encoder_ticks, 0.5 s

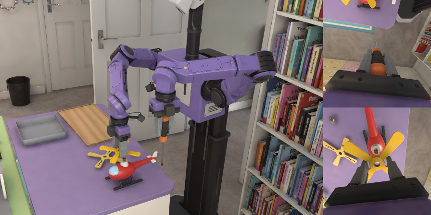R joints 112 -15 61 57 -26 -89 93, 508 127 156, 0 0 -100, 9 100 0, 49. L joints 169 47 21 106 -16 -101 138, 444 322 320, -1 0 -100, -98 17 1, 30. Torso joints 751. Base. Camera 1111 1177 939, -55 -71 -44, -81 59 4
3319,1882,2737,2700,1754,1031,3102,49,3976,2580,2287,3257,1866,894,3614,30,751,0,0,2048

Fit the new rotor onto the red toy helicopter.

3313,1885,2715,2765,1719,1102,3115,39,3975,2580,2288,3257,1866,894,3614,20,751,0,0,2048
